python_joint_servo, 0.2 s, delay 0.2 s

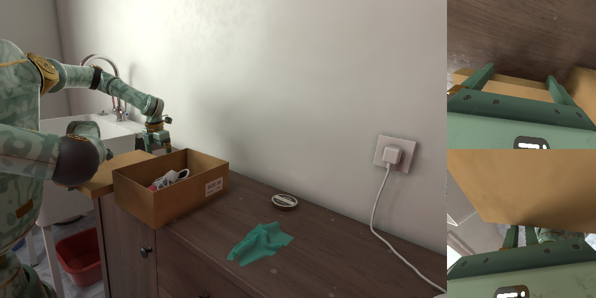R joints 78 -18 -103 95 -112 70 44, 154 208 44, -44 28 -86, 61 -61 -51, 14. L joints 49 86 -59 117 97 -86 -73, 385 448 45, 7 8 -99, 75 -66 0, 110. Torso joints 287. Camera 603 -605 450, 3 95 -32, 100 -2 3
right.servo_j([1.363, -0.311, -1.802, 1.656, -1.953, 1.227, 0.766])
right.gripper.move(0.014)
left.servo_j([0.851, 1.498, -1.036, 2.034, 1.691, -1.509, -1.269])
left.gripper.move(0.110)
torso.move(0.287)

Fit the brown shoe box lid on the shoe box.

right.servo_j([1.516, -0.323, -1.634, 1.735, -1.876, 1.346, 0.802])
left.servo_j([0.974, 1.565, -0.907, 2.107, 1.975, -1.771, -1.194])
